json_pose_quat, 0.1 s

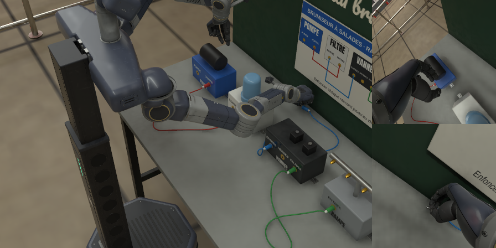R 751 -131 25, 22 15 -96, 96 15 24, 0, tips 17 45 119, 23 57 123, 6 56 122, -10 40 64, -21 39 58. L 531 104 283, 8 -27 -96, -13 -96 26, 25, tips 15 -27 124, 23 -66 125, 6 -66 125, -10 -40 66, -21 -39 59. Base. Camera -339 -1294 1393, 31 65 -69, 88 -47 -5
{"right": {"position": [0.751, -0.131, 0.025], "rotation": [0.037, 0.637, 0.759, 0.128], "gripper": 0.000, "thumb": [0.017, 0.045, 0.119], "index": [0.023, 0.057, 0.123], "middle": [0.006, 0.056, 0.122], "ring": [-0.010, 0.040, 0.064], "little": [-0.021, 0.039, 0.058]}, "left": {"position": [0.531, 0.104, 0.283], "rotation": [0.135, 0.988, -0.061, 0.047], "gripper": 0.025, "thumb": [0.015, -0.027, 0.124], "index": [0.023, -0.066, 0.125], "middle": [0.006, -0.066, 0.125], "ring": [-0.010, -0.040, 0.066], "little": [-0.021, -0.039, 0.059]}, "base": [0.000, 0.000, 0.000]}

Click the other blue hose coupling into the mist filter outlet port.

{"right": {"position": [0.753, -0.130, 0.015], "rotation": [0.038, 0.638, 0.759, 0.129], "gripper": 0.007, "thumb": [0.015, 0.031, 0.124], "index": [0.024, 0.063, 0.125], "middle": [0.007, 0.062, 0.125], "ring": [-0.010, 0.040, 0.066], "little": [-0.021, 0.039, 0.060]}, "left": {"position": [0.530, 0.104, 0.283], "rotation": [0.135, 0.988, -0.061, 0.048], "gripper": 0.024, "little": [-0.022, -0.039, 0.059]}}
